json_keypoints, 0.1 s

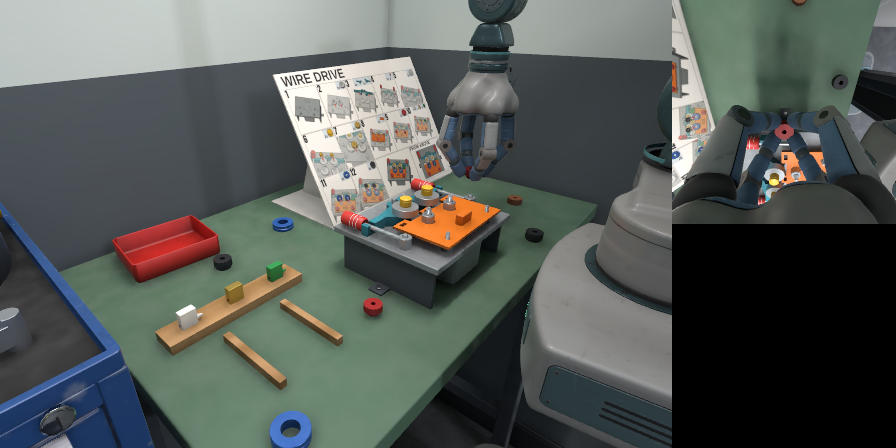R 340 -173 120, 1 2 -100, -61 80 1, 19, tips 0 -19 156, 19 0 157, 0 20 157, -19 0 157. Base. Camera 133 524 364, 52 -72 -45, -82 -58 -1
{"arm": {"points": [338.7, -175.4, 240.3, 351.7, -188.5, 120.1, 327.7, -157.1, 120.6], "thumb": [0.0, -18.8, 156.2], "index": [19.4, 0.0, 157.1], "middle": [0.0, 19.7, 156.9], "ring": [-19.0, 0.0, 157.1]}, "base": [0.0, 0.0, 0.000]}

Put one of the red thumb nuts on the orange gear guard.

{"arm": {"points": [316.2, -134.1, 252.1, 323.6, -134.6, 131.6, 301.7, -122.4, 132.9], "thumb": [0.0, -5.8, 149.3], "index": [-2.8, 0.0, 144.7], "middle": [0.0, -1.7, 145.3], "ring": [3.2, 0.0, 144.8]}}
